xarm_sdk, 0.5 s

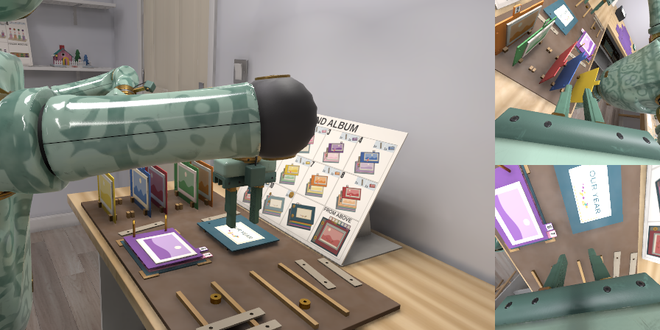R 517 -113 99, 0 0 -100, 100 -2 0, 40. L 442 355 185, -17 -78 -61, -82 -23 53, 22. Camera 111 -741 401, 53 81 -25, 84 -54 5
right.set_servo_cartesian([517.2, -113.3, 99.3, 179.9, 0.0, 89.1])
right.set_gripper_position(312)
left.set_servo_cartesian([442.3, 355.3, 184.9, 138.9, -36.3, -46.9])
left.set_gripper_position(172)

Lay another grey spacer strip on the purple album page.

right.set_servo_cartesian([608.7, -198.2, 91.7, 179.7, -0.3, 87.7])
left.set_servo_cartesian([450.2, 365.7, 174.0, 161.7, -44.1, -70.6])
